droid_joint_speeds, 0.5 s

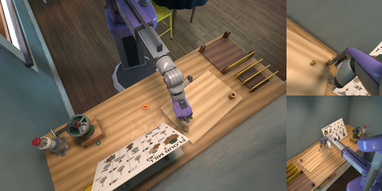R joints -10 91 170 1 -54 -3, 799 147 114, 1 -1 -100, 98 21 0, 38, tips 15 21 122, 24 74 123, 6 74 123, -9 31 79, -18 32 70. Torso joints 642. Base. Camera 980 -52 843, -42 4 -91, 25 97 -8

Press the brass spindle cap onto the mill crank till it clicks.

[-0.14, -0.13, 0.041, -0.04, 0.11, 0.06, 0.59, 0.000, 0.000, 0.000, 0.000, 0.000, 0.000, 0.000, 0.000, 0.000, 0.000, 0.000, 0.000, 0.000, 0.000, 0.000, 0.000, 0.000, 0.000, 0.000]
